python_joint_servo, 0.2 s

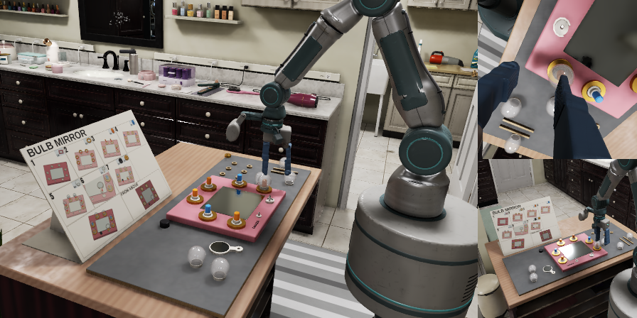R joints -18 22 124 0 34 69, 445 139 107, 0 1 -100, 77 63 1, 54. Torso joints 199. Base. Camera -321 1061 609, 65 -67 -37, -70 -71 6
arm.servo_j([-0.322, 0.382, 2.157, 0.007, 0.593, 1.202])
arm.gripper.move(0.054)
torso.move(0.199)
base.move(0.000, 0.000, 0.000)

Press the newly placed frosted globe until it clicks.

arm.servo_j([-0.276, 0.357, 2.152, 0.003, 0.624, 1.160])
